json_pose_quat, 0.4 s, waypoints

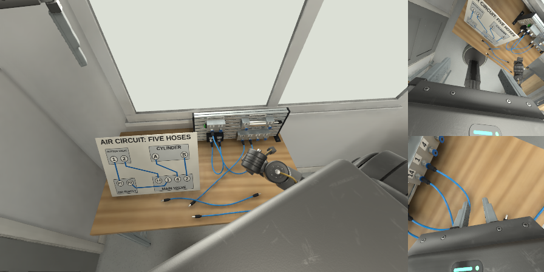R 349 -433 100, 18 -46 -87, -95 -32 -2, 30. L 450 81 678, 0 0 -100, 0 -100 0, 110. Base. Head -27 51. Camera 118 -35 808, 56 -29 -78, -46 -89 0
{"right": {"position": [0.349, -0.433, 0.100], "rotation": [0.141, 0.783, -0.567, 0.215], "gripper": 0.030}, "left": {"position": [0.450, 0.081, 0.678], "rotation": [0.000, -1.000, 0.000, 0.000], "gripper": 0.110}, "base": [0.000, 0.000, 0.000], "head": [-0.472, 0.890]}

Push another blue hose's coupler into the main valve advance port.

{"right": {"position": [0.259, -0.379, 0.064], "rotation": [0.179, 0.653, -0.717, 0.163]}, "head": [-0.471, 0.888]}
